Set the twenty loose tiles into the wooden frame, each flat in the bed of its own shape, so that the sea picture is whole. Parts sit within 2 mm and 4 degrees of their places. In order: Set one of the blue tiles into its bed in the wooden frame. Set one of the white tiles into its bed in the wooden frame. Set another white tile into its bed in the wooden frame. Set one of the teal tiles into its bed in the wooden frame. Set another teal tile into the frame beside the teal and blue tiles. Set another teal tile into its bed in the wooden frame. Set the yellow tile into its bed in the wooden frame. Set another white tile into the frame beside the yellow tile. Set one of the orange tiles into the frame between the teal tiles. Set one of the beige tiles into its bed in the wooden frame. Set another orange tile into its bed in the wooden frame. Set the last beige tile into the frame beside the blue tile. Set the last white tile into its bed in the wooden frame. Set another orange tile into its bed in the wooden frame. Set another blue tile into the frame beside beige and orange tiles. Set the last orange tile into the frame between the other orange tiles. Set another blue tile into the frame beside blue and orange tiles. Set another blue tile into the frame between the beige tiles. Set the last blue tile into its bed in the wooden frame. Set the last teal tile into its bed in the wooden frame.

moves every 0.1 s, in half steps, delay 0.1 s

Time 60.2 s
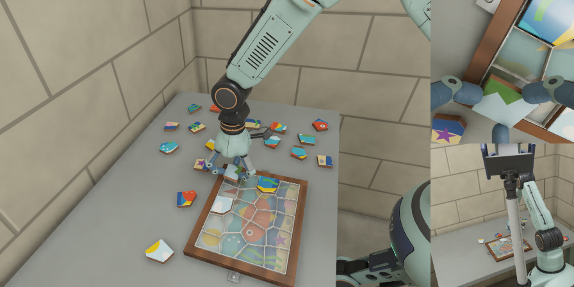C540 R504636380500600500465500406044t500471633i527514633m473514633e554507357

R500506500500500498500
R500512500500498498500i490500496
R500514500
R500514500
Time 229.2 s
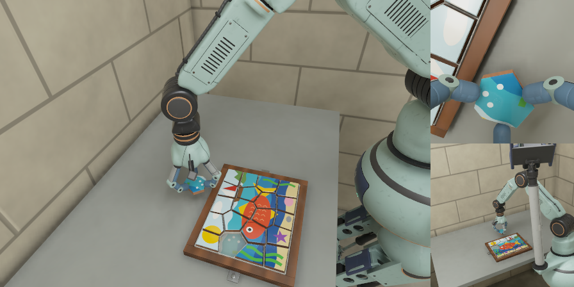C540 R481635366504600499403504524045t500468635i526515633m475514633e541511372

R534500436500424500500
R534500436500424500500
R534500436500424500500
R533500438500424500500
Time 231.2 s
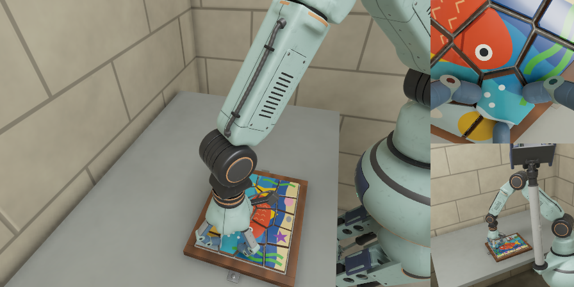C540 R500640331501600500471500404044t500469634i527515634m474514633e546508355

R500504500t500503499i495496497m505499498
Rt500501499i498499499m502500499
Rt500499501i501501500m499501500
Rt500497503i503502500m497502500
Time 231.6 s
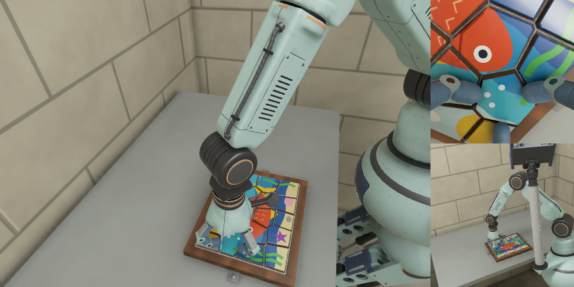C540 R500641331501600500471500404045t500469634i527515634m474514633e546509355

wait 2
Rt500497502
Rt500496502
hold
Rt500496501
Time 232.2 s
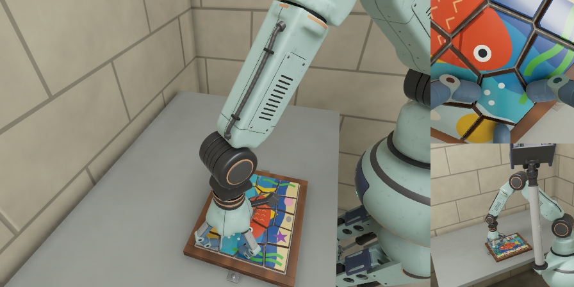C540 R500640331501600501471501404050t500467635i530517634m471516634e546508354

Rt500497500
Rt500498499
Rt500499498
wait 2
R500490500t500502501
R501478502t500500504i506503508m494503507
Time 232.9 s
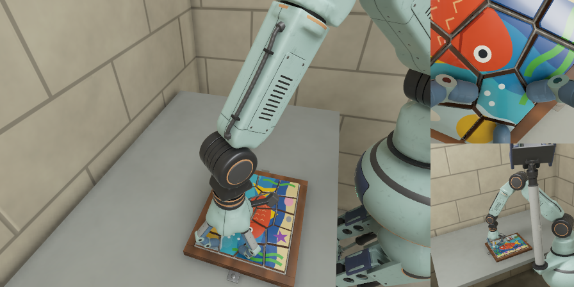C540 R500640331501600500471500404051t500467633i529517634m471516633e546508355

R511458507t500488512i512507512m487508512
R523438514t500473512i524514511m475515512
R542418524t500472509i520512506
R555406536t500481503
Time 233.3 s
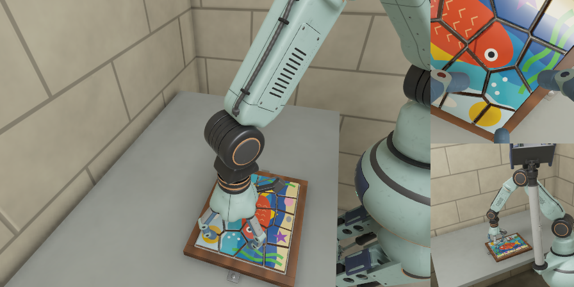C540 R505627334500600500472500404097t500445647i550528646m450528647e556498359

R569400545
R577402549
R573416546m499501500
R563430540
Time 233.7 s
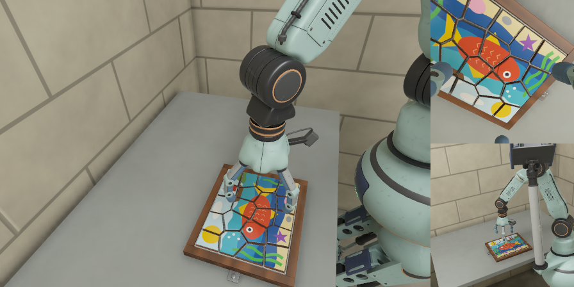C540 R520606344500600500471500404110t500437647i555531646m446531647e578484370

R543450527
R527468517
R513484507
hold
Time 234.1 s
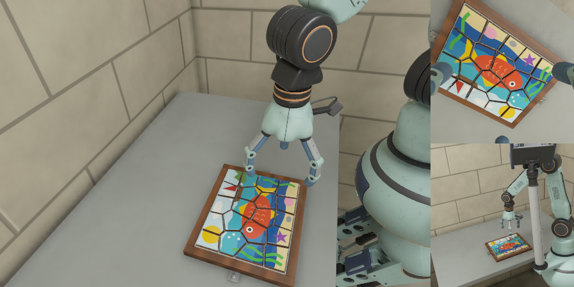C540 R527598348500600500471500404111t500437647i555531646m445532647e589480374

hold
hold
hold
hold
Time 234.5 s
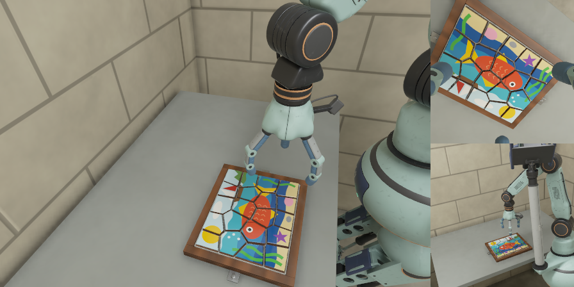C540 R527598348501600500471500404111t500437647i555531646m445532647e589481374

hold
hold
hold
hold
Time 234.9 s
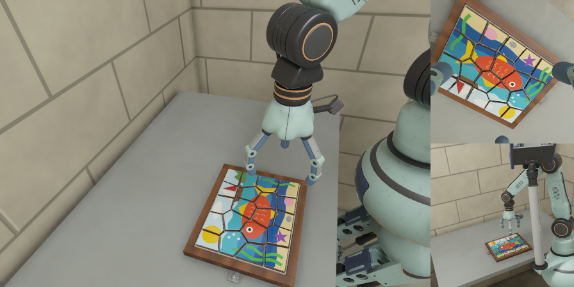C540 R527598348501600500471500404111t500437647i555531646m445532647e589481374

hold
hold
hold
hold
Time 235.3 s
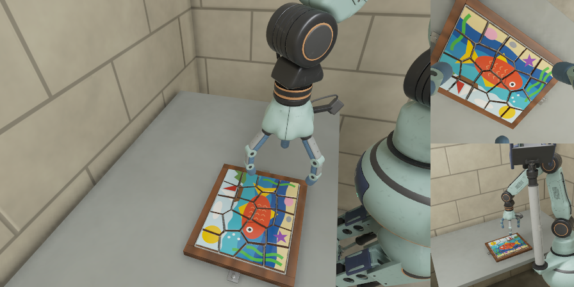C540 R527598348501600500471500404111t500437647i555531646m445532647e589481374

done
